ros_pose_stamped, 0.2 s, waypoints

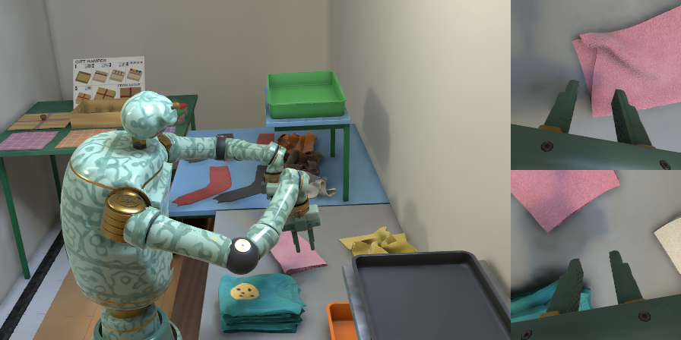R 565 -74 116, 14 1 -99, 99 -1 14, 31. L 490 227 70, 1 -9 -100, -12 -99 9, 38. Base. Camera 457 -1596 1027, -2 92 -40, 100 0 -5
right_pose: {position: {x: 0.5650, y: -0.0743, z: 0.1161}, orientation: {x: 0.710, y: 0.701, z: 0.053, w: 0.047}}
right_gripper: {position: 0.0311}
left_pose: {position: {x: 0.4902, y: 0.2270, z: 0.0701}, orientation: {x: 0.997, y: -0.061, z: 0.005, w: 0.045}}
left_gripper: {position: 0.0381}
base: {forward: 0.0000, left: 0.0000, turn_left: 0.000}

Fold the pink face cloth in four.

left_pose: {position: {x: 0.4851, y: 0.2228, z: 0.0583}, orientation: {x: 0.998, y: 0.020, z: 0.008, w: 0.060}}
left_gripper: {position: 0.0401}
base: {forward: -0.0002, left: -0.0001, turn_left: 0.000}
